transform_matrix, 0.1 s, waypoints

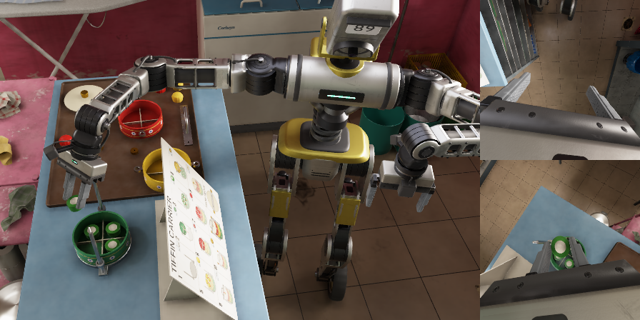R 458 -629 246, 43 -24 -87, -48 -88 0, 36. L 379 137 265, 0 0 -100, 0 100 0, 110. Base. Camera 1161 -170 1189, -68 -6 -73, -12 99 3
right matrix: 0.767 -0.478 0.429 0.458 -0.416 -0.878 -0.236 -0.629 0.489 0.002 -0.872 0.246; gripper: 0.036
left matrix: -1.000 -0.002 0.001 0.379 -0.002 1.000 -0.001 0.137 -0.001 -0.001 -1.000 0.265; gripper: 0.110
base: 0.000 0.000 0.000

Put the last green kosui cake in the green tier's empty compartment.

right matrix: 0.759 -0.489 0.429 0.458 -0.430 -0.872 -0.234 -0.629 0.489 -0.006 -0.873 0.200; gripper: 0.035
